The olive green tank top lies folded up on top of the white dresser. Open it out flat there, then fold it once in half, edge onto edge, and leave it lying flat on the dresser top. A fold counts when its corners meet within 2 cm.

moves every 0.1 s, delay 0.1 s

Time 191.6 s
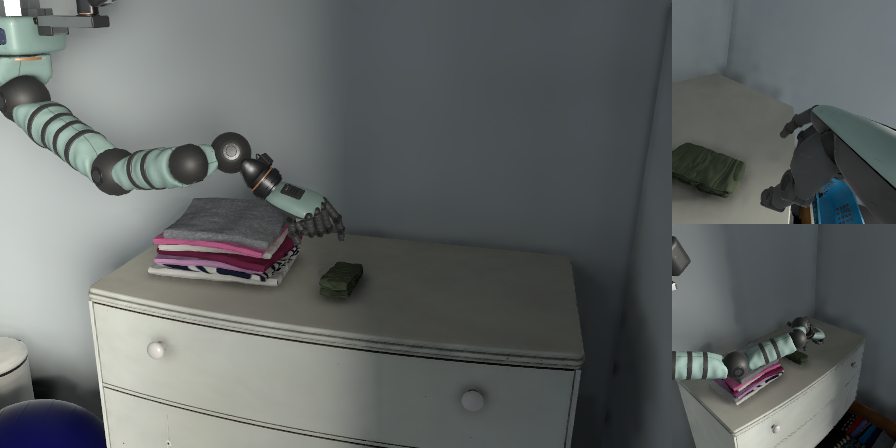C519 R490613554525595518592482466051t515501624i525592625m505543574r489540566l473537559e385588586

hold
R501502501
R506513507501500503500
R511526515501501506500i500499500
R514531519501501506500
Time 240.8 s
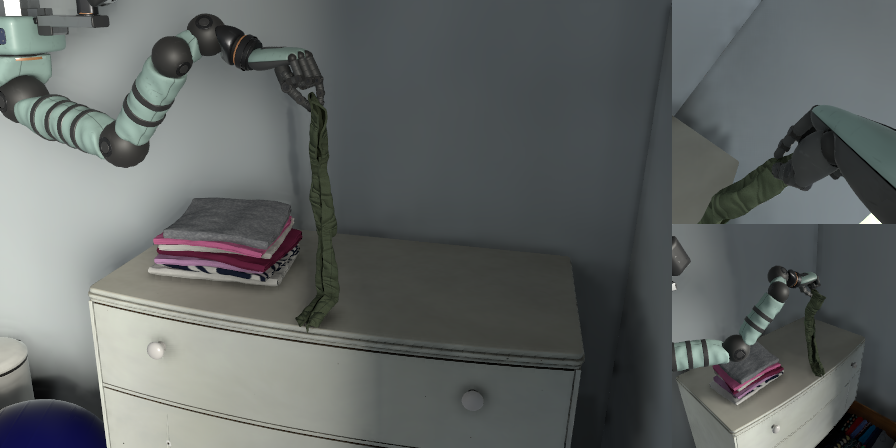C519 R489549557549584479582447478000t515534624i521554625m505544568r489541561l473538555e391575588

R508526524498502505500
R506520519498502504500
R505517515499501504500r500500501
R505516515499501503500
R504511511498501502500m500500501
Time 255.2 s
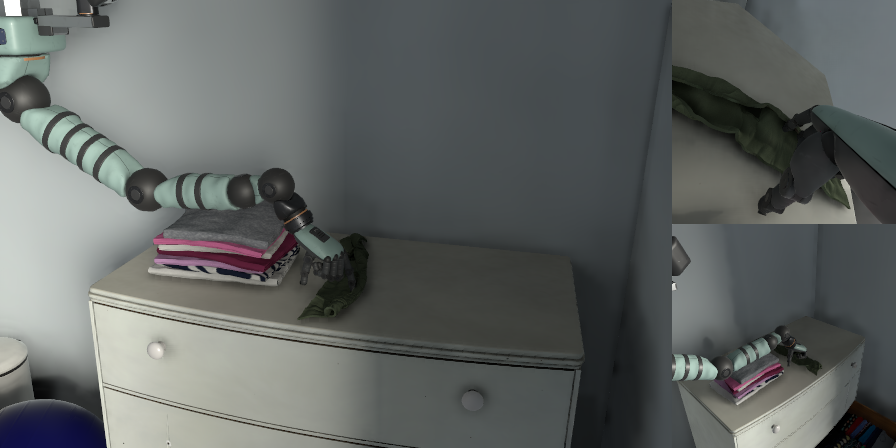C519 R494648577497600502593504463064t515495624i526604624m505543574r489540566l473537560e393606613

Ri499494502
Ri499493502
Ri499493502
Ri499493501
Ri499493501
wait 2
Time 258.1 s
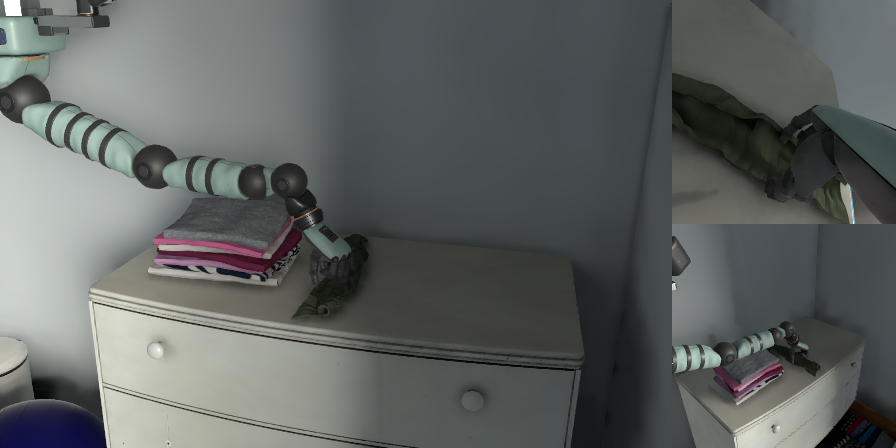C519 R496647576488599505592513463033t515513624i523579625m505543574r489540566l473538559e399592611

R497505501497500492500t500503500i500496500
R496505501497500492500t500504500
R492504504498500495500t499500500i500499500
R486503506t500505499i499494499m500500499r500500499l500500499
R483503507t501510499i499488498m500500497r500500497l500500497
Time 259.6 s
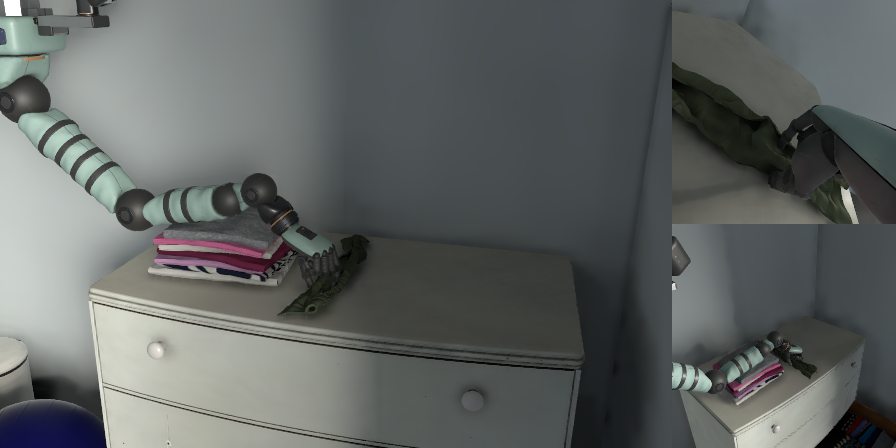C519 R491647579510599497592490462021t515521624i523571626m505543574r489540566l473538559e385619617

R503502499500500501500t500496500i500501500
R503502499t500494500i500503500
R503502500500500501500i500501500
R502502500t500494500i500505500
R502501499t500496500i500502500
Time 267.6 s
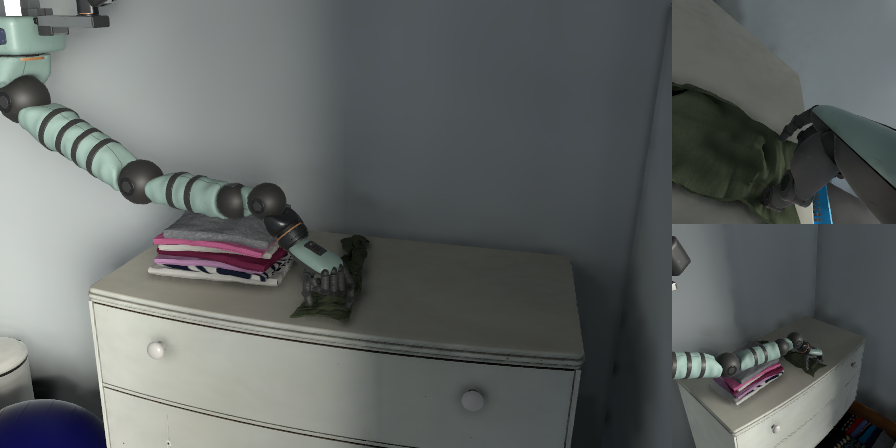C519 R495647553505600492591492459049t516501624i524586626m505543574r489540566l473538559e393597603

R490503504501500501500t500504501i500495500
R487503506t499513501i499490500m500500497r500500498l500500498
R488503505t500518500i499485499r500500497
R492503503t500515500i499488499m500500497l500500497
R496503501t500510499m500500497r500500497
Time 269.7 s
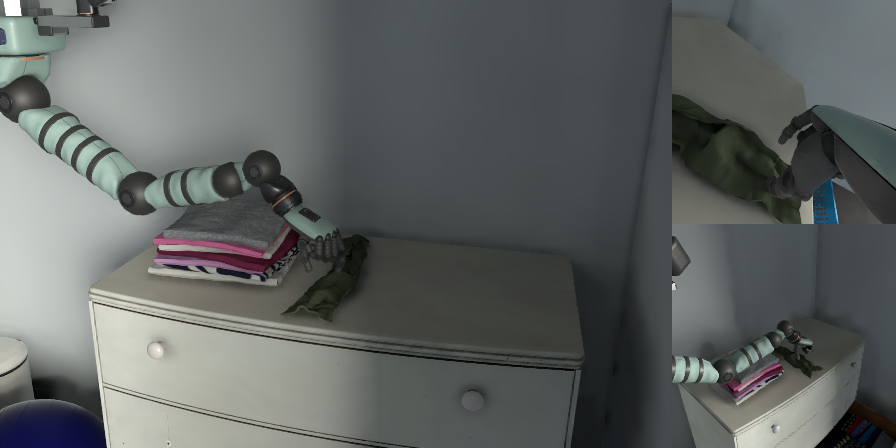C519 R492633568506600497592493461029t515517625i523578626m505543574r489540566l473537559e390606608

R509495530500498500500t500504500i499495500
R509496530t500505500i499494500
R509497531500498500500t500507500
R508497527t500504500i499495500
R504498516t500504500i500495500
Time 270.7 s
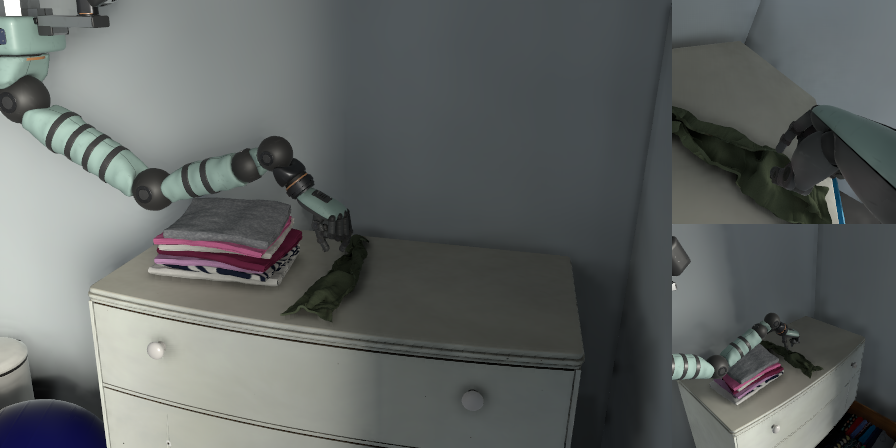C519 R498630588507600498593493464010t515528624i522564625m505543574r489540566l473537559e394607621

R505509513500498500500t500503500i500497500
R510516526500497500500t500504500i500496500
R511520531500497500500
R511520529500497501500t500504500i500496500
R508520520t500504500i500496500
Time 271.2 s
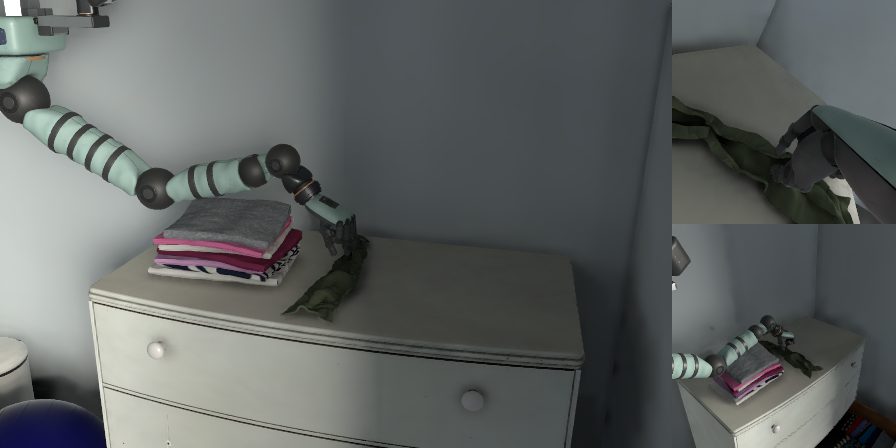C519 R502637598506600498595493468005t515532624i522560625m505543574r489540566l473537559e395608625

R505519512t500502500i500499500
R502520505t500504499i500496499m500500499
R500519502t499500500i500499500m500500501
R496511503500499500500t500501500i500499500m500500501
R492504506t501506498i500494498m500500499r500500499l500500499
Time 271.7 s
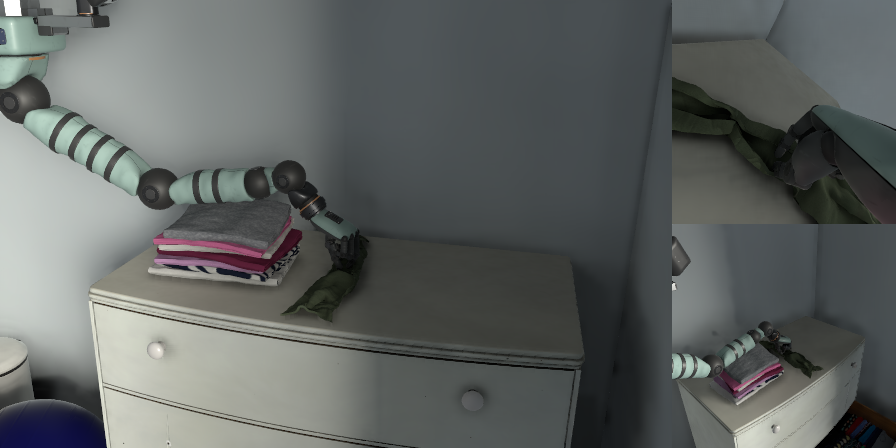C519 R504647603506600498595494469000t515536624i521556625m505543574r489540566l473537559e395609628

R490503508t501511496i499489495m500500497r500500497l500500497
R490502508500500499500t501511496i499488495
R494501504499500495500t500505499i499495498r500500499l500500499
R498501501497500491500t501496501i501504501m500500501r500500502l500500502
R501500500t501490502i501509502m500500502r500500503l500500503
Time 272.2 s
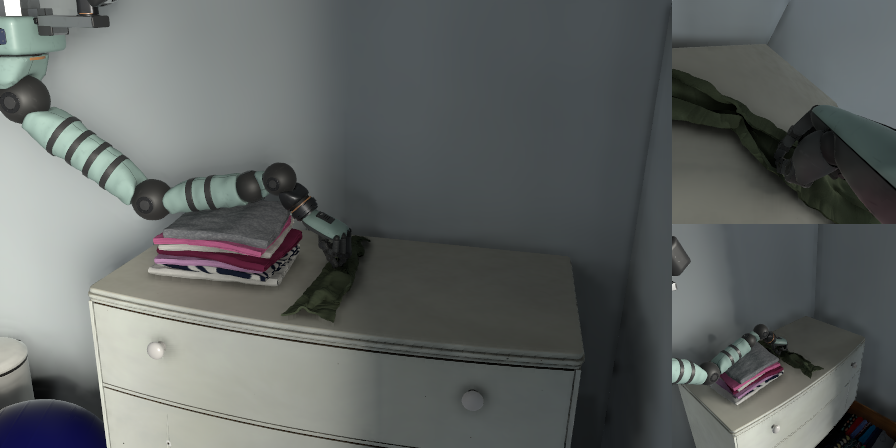C519 R500648606511599496595488470000t514542622i521551623m505543572r489540563l473537557e390617631

R502501500t501491502i501507502
R503501499t500487503i501508502
R501502499i500504501m500500501
R502502499t500487502i501506500
R502502499t500490502i500501500
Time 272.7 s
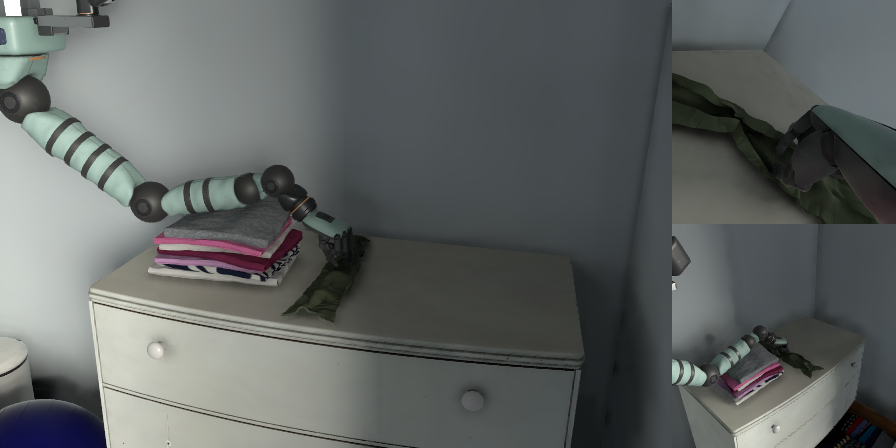C519 R502647606515599495594485470004t515534624i522562626m505543574r489540566l473537559e389618631

R501503500t499487501i500503500
R501503500i500501500
R501503500t499487500i500505500
R502504499501500501500t500491501i500501500
R502504499t500489500i500504500
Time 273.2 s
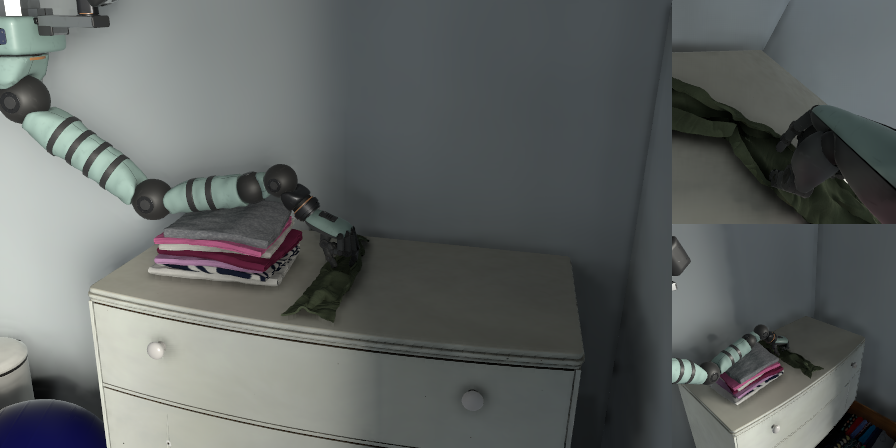C519 R504647606515599495594485470016t515524624i522566626m505543574r489540566l473537559e390617631

R501503499500500502500
R501504499t500489500i500506500
R502504499500500501500t500492500i500503500
R501503499t500491500i500505500
R501503499501500502500t501488500i501507500
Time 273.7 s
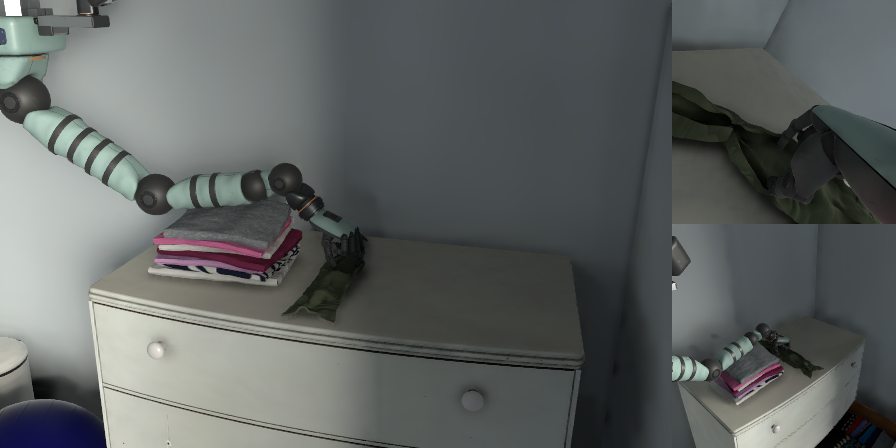C519 R505647605512599496595487470026t515516624i523571626m505543574r489540566l473537559e393613630

R502504499502500505500t501488500i501508500
R502504499503500509500t500489500
R500503500503500511500
R500502500503500510500t500493500i501504500
R499501500502500506500t500496500
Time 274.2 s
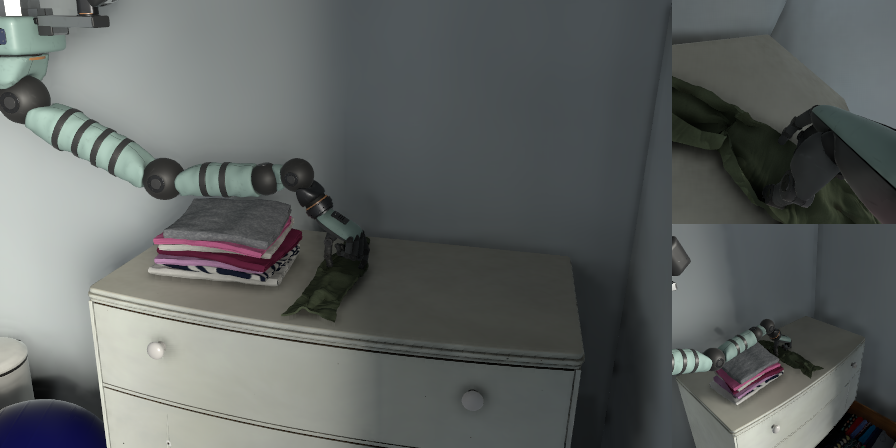C519 R506648605498600501595502470042t515505624i523579626m505543574r489540566l473537559e398603628

R497501500t500501500i501507500
R496502501t500505500
R496502501t500503500i501508500
R496502501500500500500i501508500
R496502501
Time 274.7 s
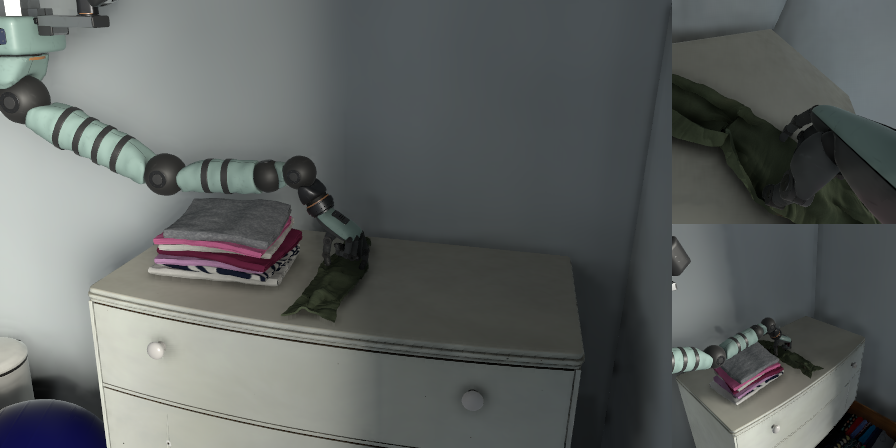C519 R504647605496600502595505470044t515506624i524586625m505543574r489540566l473537559e400600628

R497502501499500500500t500498501i501508500
R497502501i501506500
R497502502500500500500t500496500i501508499
R496502501t500496500
R496501501t500495500i501507499
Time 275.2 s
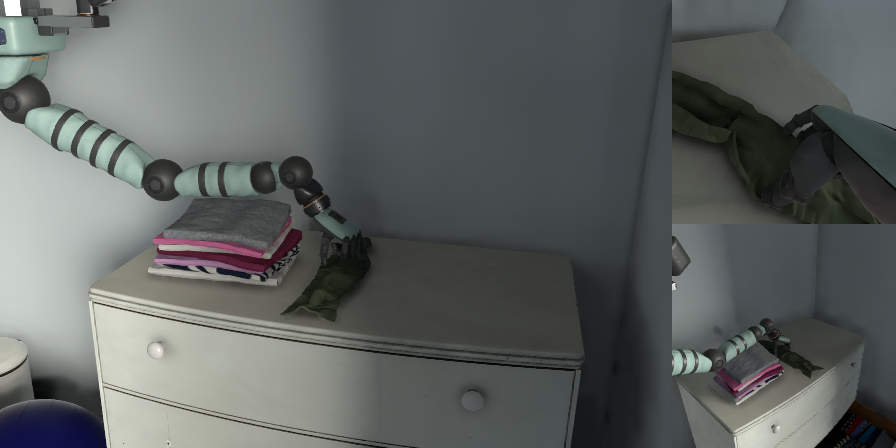C519 R503647606497600501595503470051t515503625i525594625m505543574r489540566l473537559e398604628

R497501501500500500500t500496500
Ri500503500
Ri500501501
Ri500499501
Ri500498501
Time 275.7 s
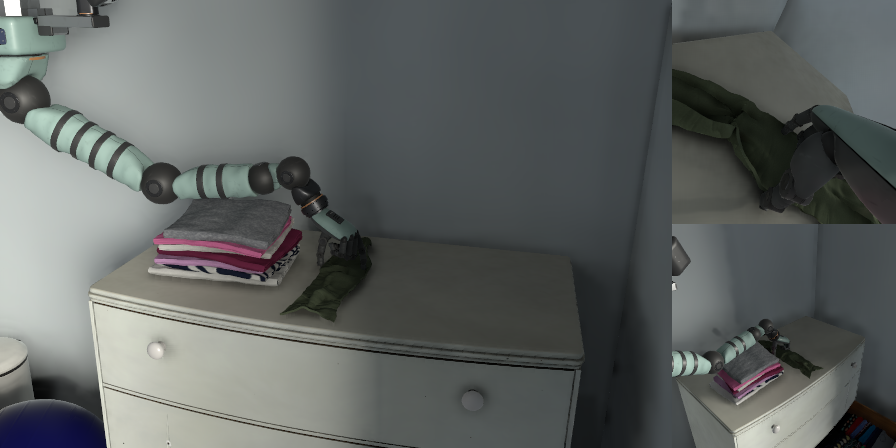C519 R502647606497600501595503470058t515499624i525599625m505543574r489540566l473537559e397606629

Rt500504501i500495501
Rt500510501i499488502m500500497r500500497l500500498
Rt501515501i499483502
Rm500500497r500500497l500500497
Ri499490500m500500497r500500497
Rt500501499i500496499m500500497l500500498
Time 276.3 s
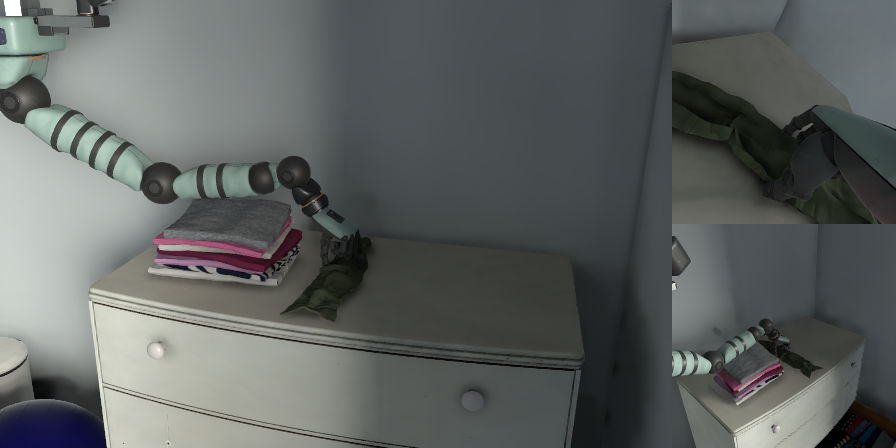C519 R502647606498600501595503470039t516511626i524587627m505543571r489540563l473537557e397606629

Rt499498499i500500499m500500497r500500497l500500498
Rt499499499i500499499m500500497r500500497l500500498
Rt499501499i500498499m500500497r500501498l500501498
Rm500501499
Rt500501500r500501501l500501500
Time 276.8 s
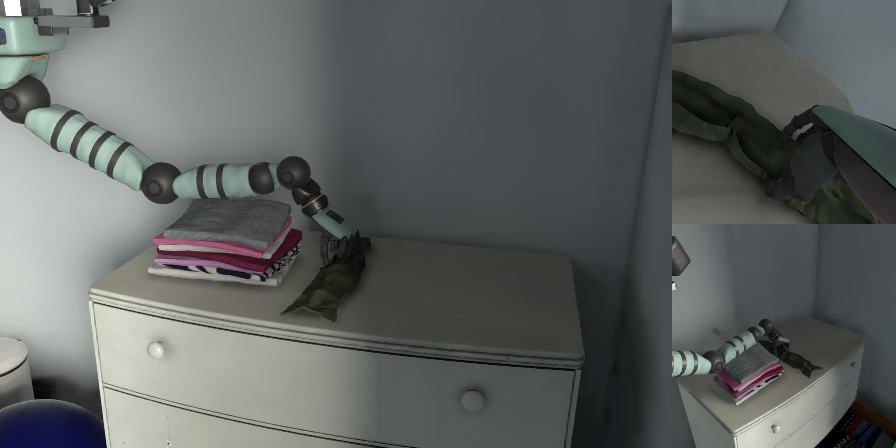C519 R502647606497600501595503470036t515513624i524584625m505544566r488541559l473538554e397606629

R499501500500500500500t500495501i500502501m500500503r500500502l500500502
R499501500499500499500t500487501i501509501m500499505r500499505l500500504
Rt500483500i501513500m500500506r500499506l500499505
Rt500487499i501513499m500500505r500499505
Ri501510498
R500498500i501507499
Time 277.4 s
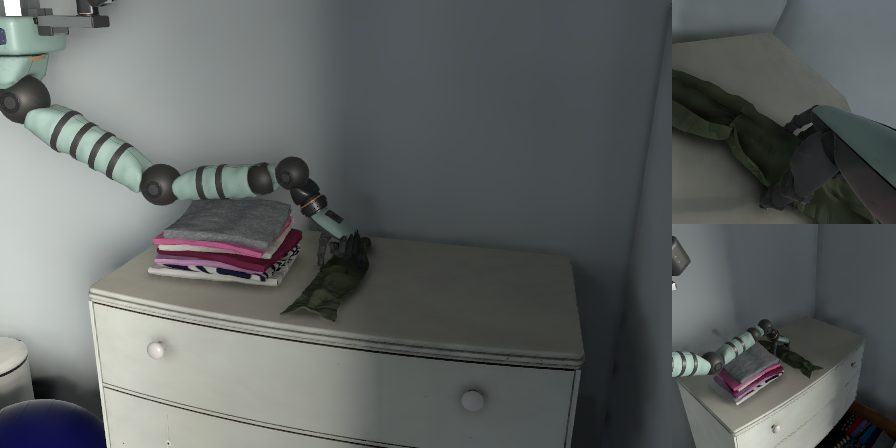C519 R502647606498600500595502470057t515498625i525595626m505544573r489540565l473537559e396607629

R499486500
R499474502500499499500t500503500i500497500
R500472508501499497500t500504501i499494502
R502478513501499496500t500508501i499490502m500500498r500500498l500500499
R503483517501498495500t500503500i500497500m500500501r500500501l500500501
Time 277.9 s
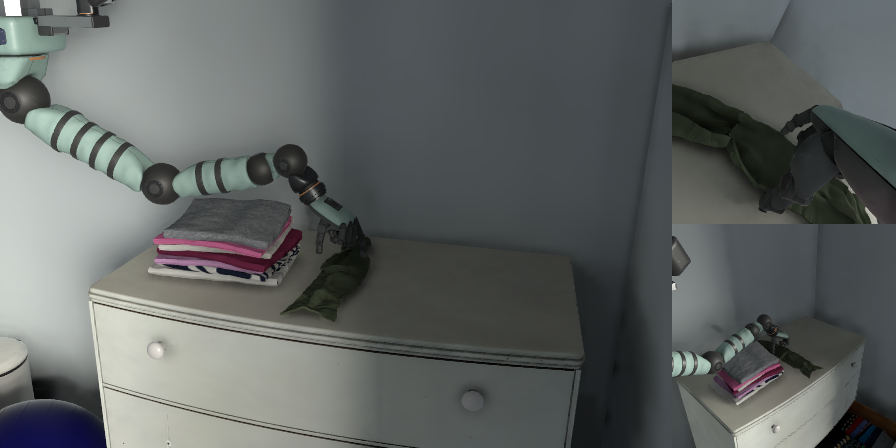C519 R502639607501600501596500471058t515498624i525598626m505544574r489540566l473537559e397607630

R505485519501498494500t500504499i500496499m500500501r500500501
R505489519501498496500t500505499i500495499r500500501l500500501
R506492519502498498500t500509500i499492500
R506494520502498498500t500511500i499490500
R505496518502498499500t500511500i499489500
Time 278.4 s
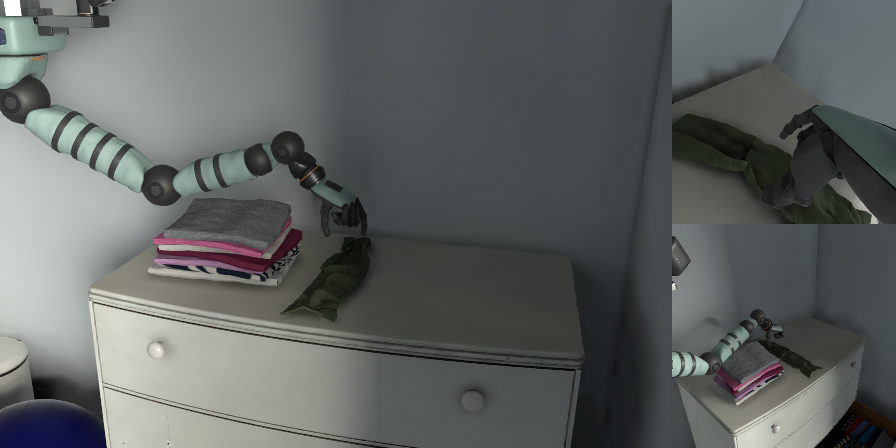C519 R505631617508600503596493474045t515506624i524588626m505544574r489540566l473537560e396608633

R502498511t500510500i499489500
R501498502t500509500i499490500
R500500500t500507500i499490500
Rt500507500i499492500
Rt500508500i500494500
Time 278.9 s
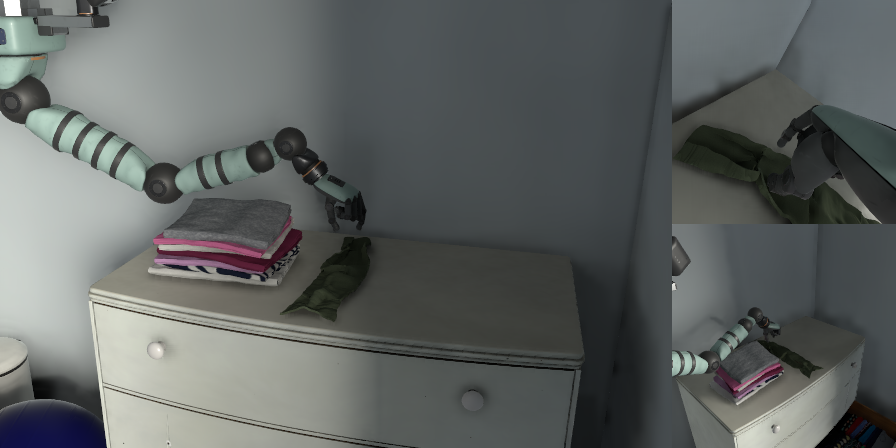C519 R506630623509599505597492476022t515521624i523572626m505544574r489540566l473537560e397608634

Rt500503500i500495500
Rt500504500
R502502503501500499500t500503499i499494498m500500499r500500499l500500499
R507510512504498499500t500501500i500497500m500500499r500501500
R511517520508496499500t500503500i500495500m500499500r500500501
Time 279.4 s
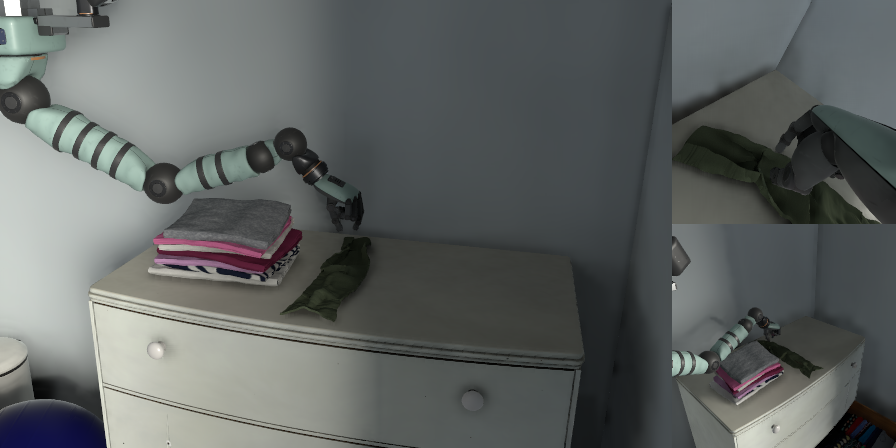C519 R507630623510599505597492475010t515528624i522563626m505544574r489540566l473537560e397608634

R512519522510495499500t500503501m500500501r500500501
R511520522510495499500t500504500i500495500
R508520516506497499500t500505500
R504520508503499499500t500502499
R502519504t500507498i499494498m500500498r500500498
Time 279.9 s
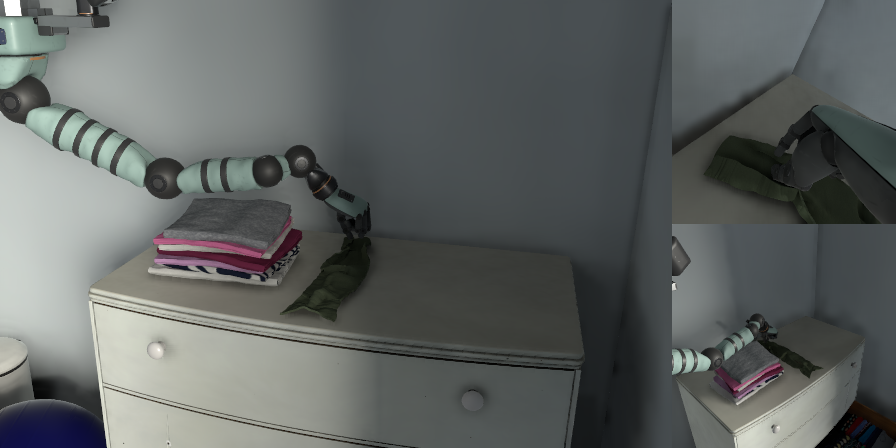C519 R512641634510597520598494482003t515533625i521557626m505544575r489540567l473537559e399604631

R501517500t500509498i499491497m500500497r500500497l500501498
R501511500500500499500t500506499i499495498m500500498r500500498l500500499
R502504499500500498500t500498501i500504501m500500501r500500501l500500501
Rt500492501i501510502
R502501499499500499500t500494501i501507501
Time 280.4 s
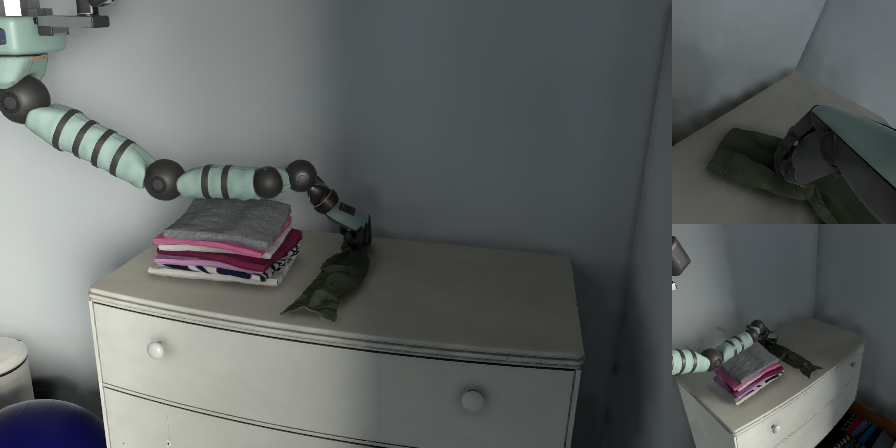C519 R513648635512597521598492482000t515540623i521552624m505544573r489540564l473538558e398605632

R502501499499500499500t500492501i501506501
R502500500500500499500t499494501i500502500
R502501500500500499500t499491501i500505500
R502501500t499493501i500502500
R502501499500500499500t499490501i500505501
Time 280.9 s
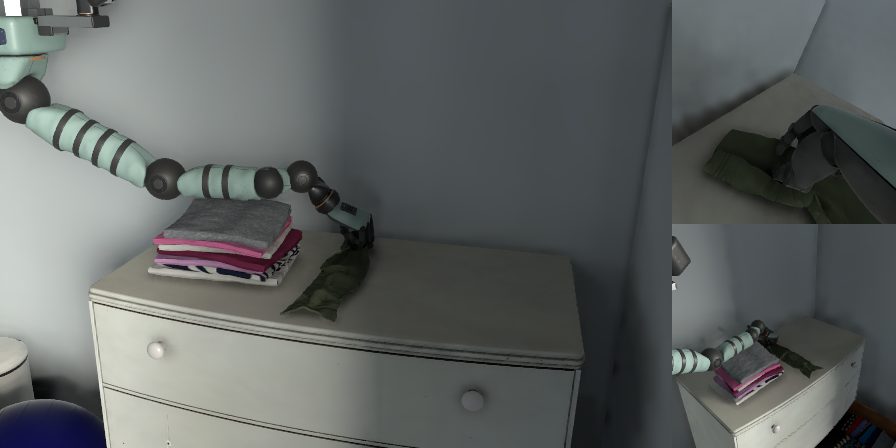C519 R515647634514597520598490482005t515532624i522561625m505544574r489540566l473538559e399604632

R502502499500500500500i500502500
R501502500501500505500t499490500i500505500
R501502500501500510500t499488500i501506500
R499502500501500511500t499492500i500502500
R497501501501500508500t499492500i500504500
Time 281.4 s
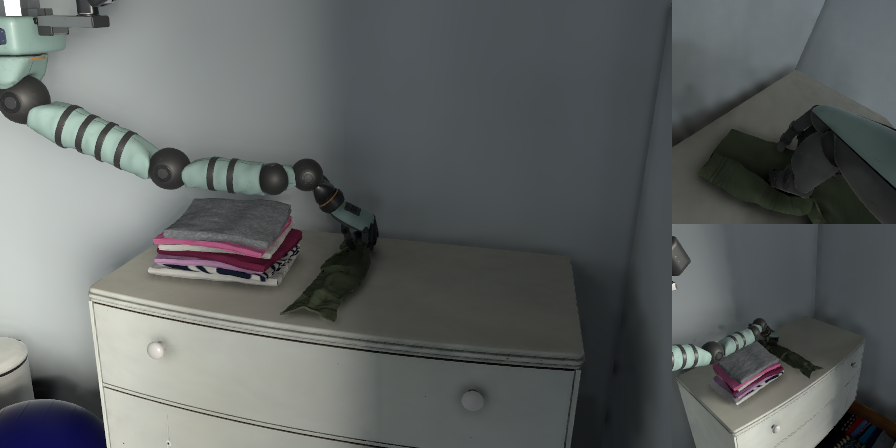C519 R516648634507597522598497482017t515523624i522566625m505544574r489540566l473538559e403595631

R496501501501500504500t499494500i500505500
R497501501501500503500t500491500i501510501
R497501501t500494500
R497501501500500502500t500494500i501511501
Rt500502500i501508500
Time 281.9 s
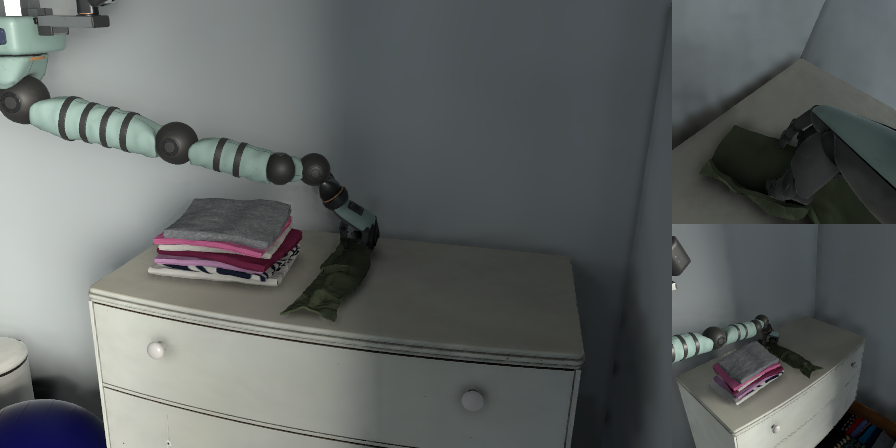C519 R515647634499597524598506482031t515513624i523574626m505544574r489540566l473538559e407584631

R497502501t500501500i501509499
R496502501i501509499
R495502501t500498500i501510499
R496501501
R496501501t500495500i501508500
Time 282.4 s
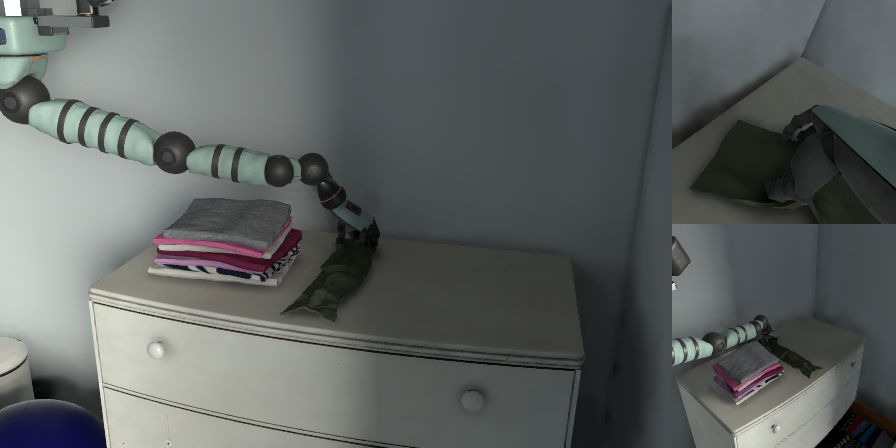C519 R513647635498597523598507482036t515513624i524584625m505544574r489540566l473538559e405589631

R496501501500500500500t500497500i500504500
R496501501t500494500i500506500
R496501501i500503500
R497501501500499500500t500491500i500505501
R497501501t500496500i500502501
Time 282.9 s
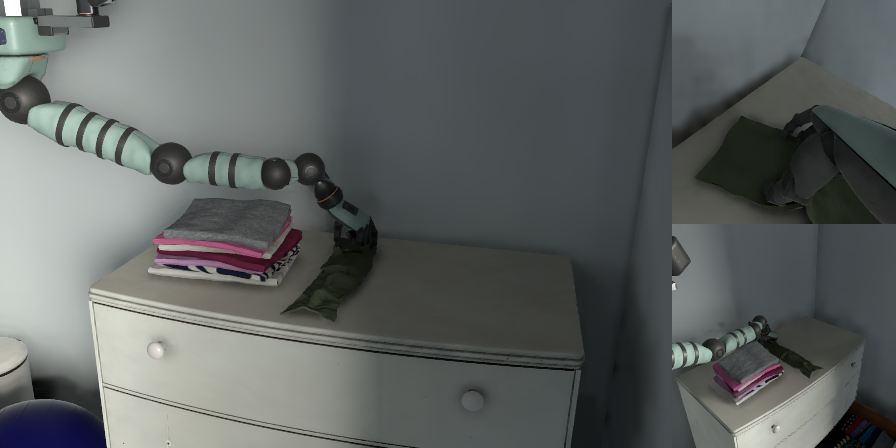C519 R511647635498597523598506481045t515508624i525591625m505544574r489540566l473538559e403595631

R497501501500500500500t500493500i500504500
R496501501t500496500i500504500
R496501502500500500500t500494500i500507500
R497501501
R498501501
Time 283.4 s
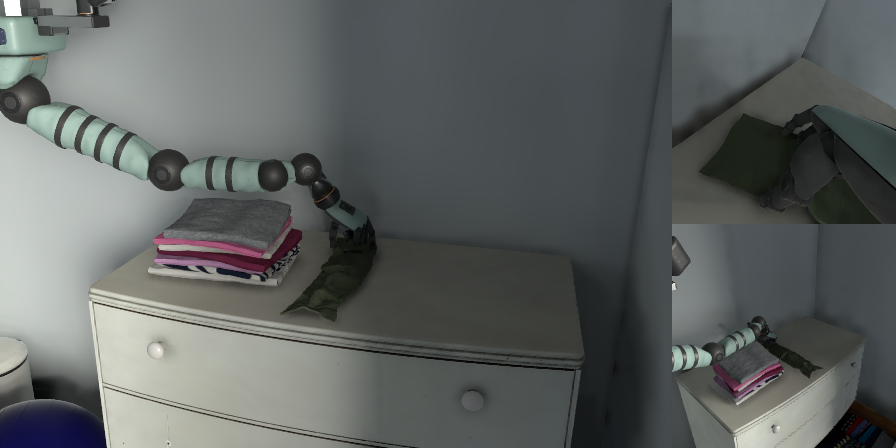C519 R509647636499597523598505482056t515500624i525598625m505544574r489540566l473538559e401599631

R499499500500500500500t500498500
R499489500i500499500
R498477500t500502500
R499473498498501498500i499495500
R499477496495501497500t500504500i499493500
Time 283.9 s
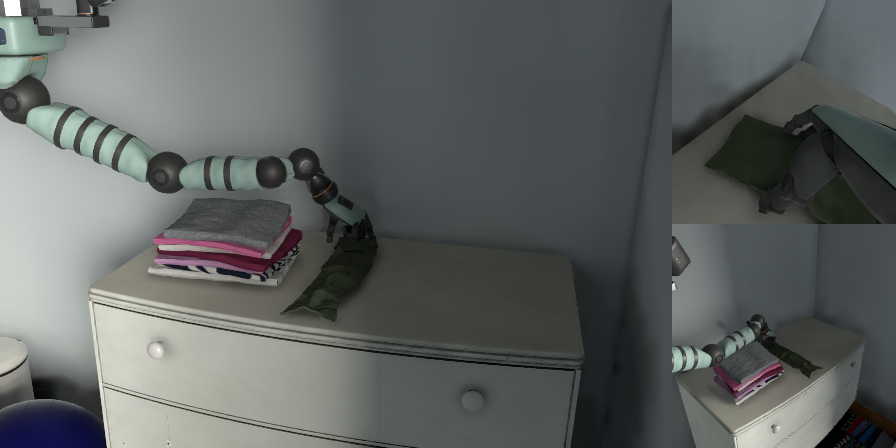C519 R509643636499597523598505482060t515496624i525600626m505544574r489540566l473538559e401600630

R498481496493501496500t500505500
R500481493493502495500t500505500i499495500
R499483493492503495500t500505500i499495500
R499484493492502495500t500505500i499495500
R499491497495501497500t500505500i499495500
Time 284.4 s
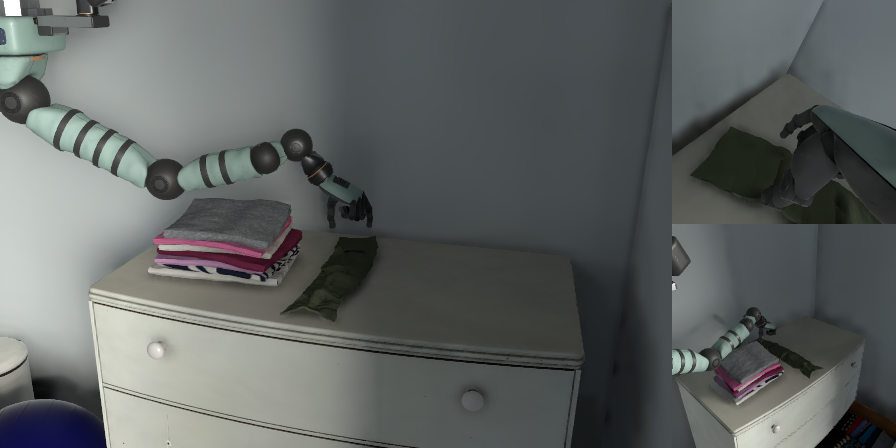C519 R508631632508599511597495478049t515503624i524591626m505544574r489540566l473538559e398606635

Rt500502500i500498500
Rt500507500i499493500m500500499r500500499l500500499
R500500500t500499500i500499500m500500501r500500501l500500501
R501501499t500505500i499495500m500500499r500500499l500500499
R502506495502500502500t500501500i500498500m500500501r500500501l500500501
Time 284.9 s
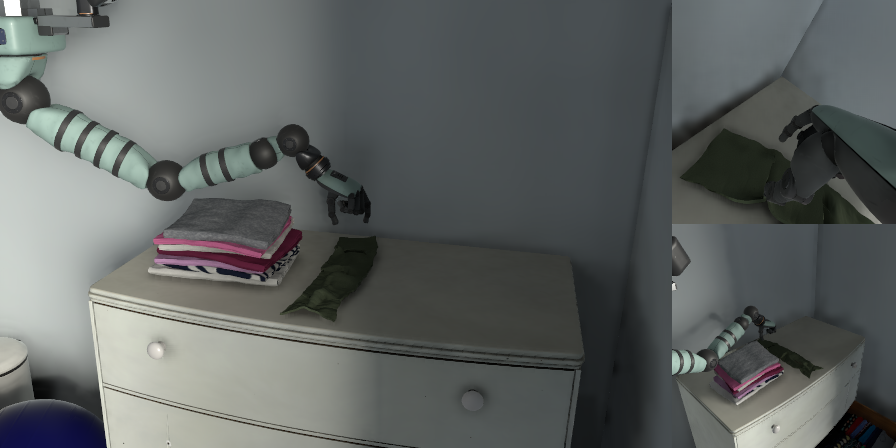C519 R508629631511599507597491478038t515510624i524583626m505544574r489540566l473538559e398607638

R503511491503500504500t500504500i499495500
R504514489503500505500t500506500i499493500
R505514490504499504500t500509500i500495500
R504514490504499504500t500509500i499495500
R503515490504500504500t500502500i500495500
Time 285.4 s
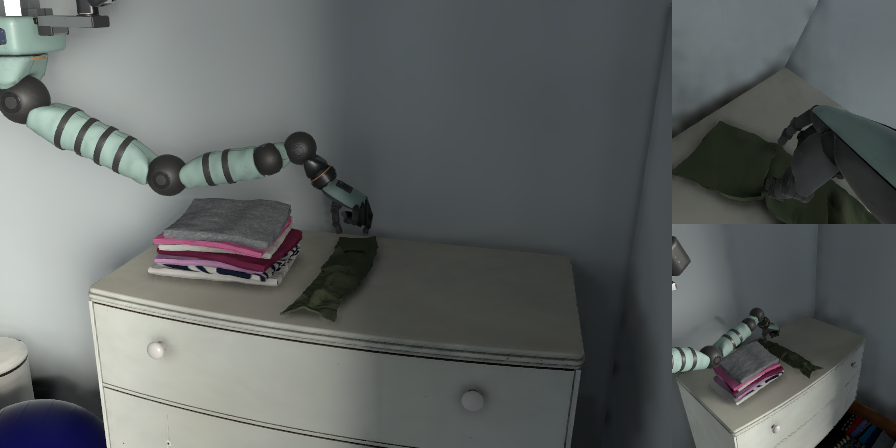C519 R510635627504599512598499478029t515516624i523576626m505544574r489540566l473538560e400601632

R503516493503500503500t500502500
R502518495502500502500t500502499i500496499m500500499r500500499l500500499
R500520498t500509498i499492498m500500497r500500497l500500498
R500519499t500499500i500502500m500499500r500500499l500500499
R499513500t500496501m500500501r500500501
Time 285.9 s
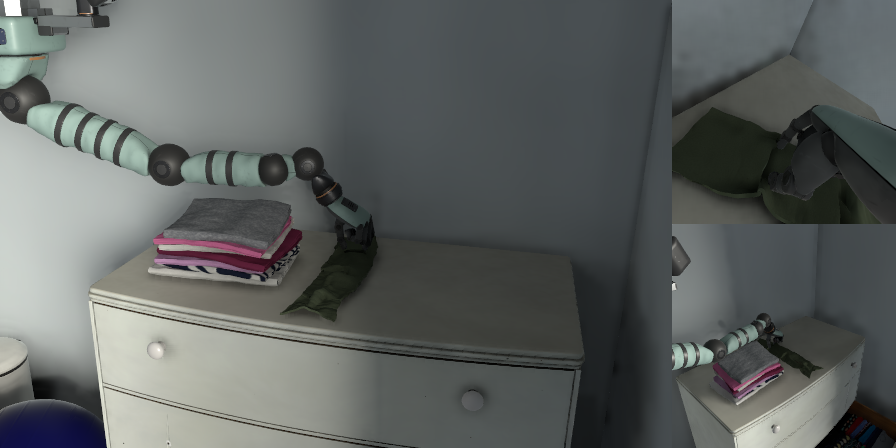C519 R511644624499599516597505478018t515523624i522569625m505544573r489540565l473538559e402595628

Rt500495501l500500501
R499500501500500499500t500494501i501507501
R498500501t500497500i500504500
Rt500494500i501507500
R499500500499500499500t500497500i500503500
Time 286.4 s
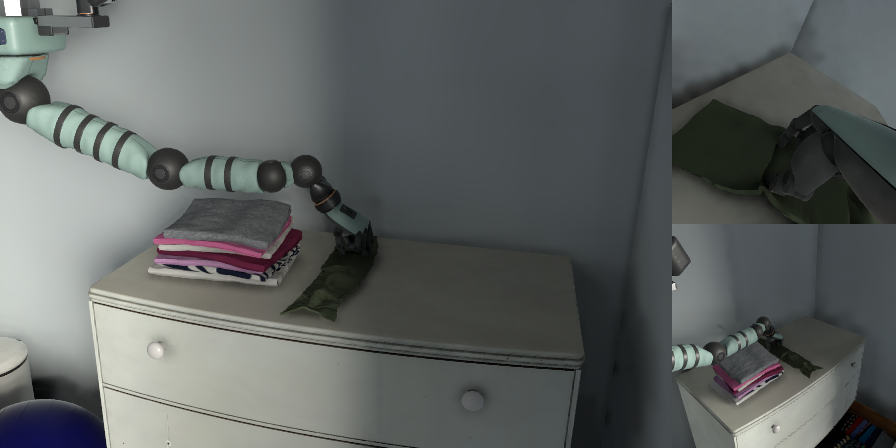C519 R510647624500599516598504478026t515519625i523575626m505544574r489540566l473538560e401598628

R498500500t500494500i501506500
hold
R499501500t500492500i501508500
R499500501t500495500i501505500
R498500501t500494500i501507500
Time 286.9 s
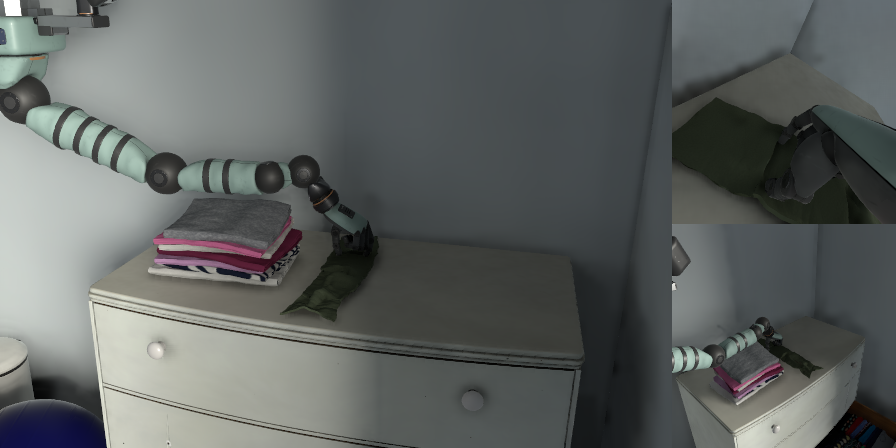C519 R510647624501599516598503478035t515512624i524581625m505544574r489540566l473538560e400600629

Rt500498500
R499500500t500497500i501508500
R499500500500500499500
Rt500495500i501508500
Rt500496500i500501500
